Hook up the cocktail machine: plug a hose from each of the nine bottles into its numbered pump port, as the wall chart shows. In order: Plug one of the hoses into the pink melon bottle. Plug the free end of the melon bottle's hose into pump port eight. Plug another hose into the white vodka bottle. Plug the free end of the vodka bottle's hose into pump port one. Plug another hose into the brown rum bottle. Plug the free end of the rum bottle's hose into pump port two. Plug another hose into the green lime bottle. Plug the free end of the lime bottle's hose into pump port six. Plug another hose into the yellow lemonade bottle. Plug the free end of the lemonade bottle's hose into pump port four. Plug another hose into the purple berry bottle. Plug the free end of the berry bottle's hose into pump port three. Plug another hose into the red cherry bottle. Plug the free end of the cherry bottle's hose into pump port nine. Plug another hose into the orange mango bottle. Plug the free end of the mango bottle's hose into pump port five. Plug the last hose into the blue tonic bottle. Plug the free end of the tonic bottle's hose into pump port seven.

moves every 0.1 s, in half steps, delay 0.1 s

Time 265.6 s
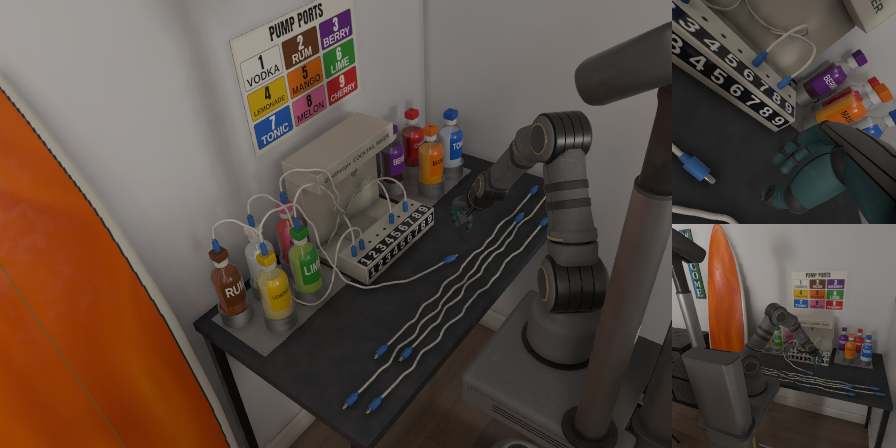C538 R558743552508600504454500589023t513521604i520557606m505557605e587638479

hold
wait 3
R498500500
R498500498
hold
hold
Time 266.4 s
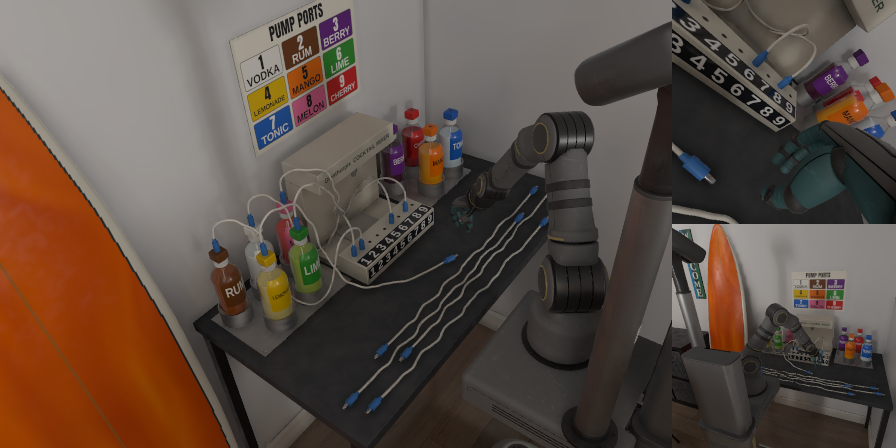C538 R558744552507600504454500589023t513521604i520557606m505557605e587638479

R500500500
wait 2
R493508495
R485516489500498500500
R472534475500496498500
R460546465500492498500
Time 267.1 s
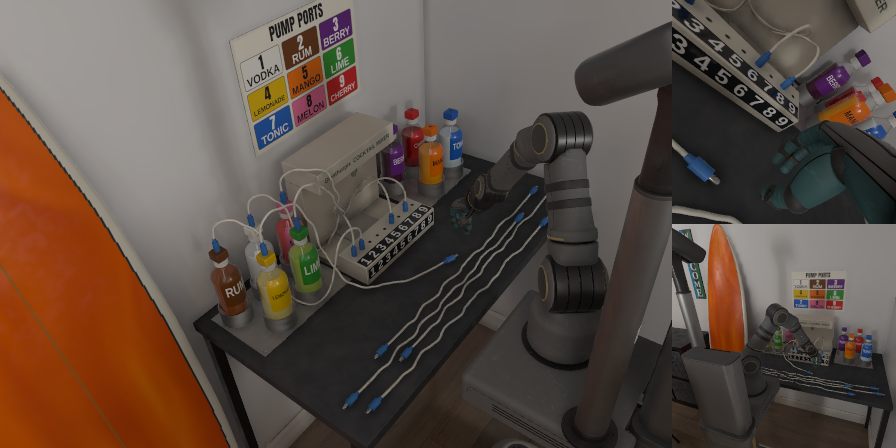C538 R556746550507600504454500589023t513521604i520557606m505557605e586638480

R450558457500492498500
R448564453500490500500
R452566457500492500500
R460564461500492500500
R472554473
